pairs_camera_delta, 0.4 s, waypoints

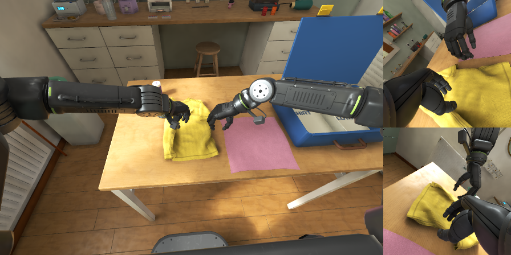R 100 0 587, -4 61 79, -99 -10 3, 26, tips 12 20 104, 18 59 105, 3 59 106, -11 60 102, -23 61 91. L -36 -17 593, 2 60 80, -62 64 -46, 23, tips 12 -21 104, 17 -57 105, 3 -57 105, -11 -58 102, -24 -59 92. Base. Camera 542, 0 -62 -79

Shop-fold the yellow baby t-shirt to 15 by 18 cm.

R: position x=-7 y=+63 z=-13 rotation rx=-0.2 ry=-4.5 rz=-4.9 thumb thumb_x=+0 thumb_y=+1 thumb_z=+0 index index_x=+0 index_y=+0 index_z=+0 middle middle_x=+0 middle_y=+0 middle_z=+0 ring ring_x=+0 ring_y=+0 ring_z=+0 little little_x=+0 little_y=-1 little_z=+0 | L: position x=+43 y=-32 z=+35 rotation rx=-1.1 ry=-11.9 rz=-14.4 grip=+1 thumb thumb_x=+0 thumb_y=+0 thumb_z=+0 index index_x=+0 index_y=+1 index_z=+0 middle middle_x=+0 middle_y=+1 middle_z=+0 ring ring_x=+0 ring_y=+1 ring_z=+0 little little_x=+0 little_y=+1 little_z=+0 | base forward=+0 left=+0 turn_left=+0.0
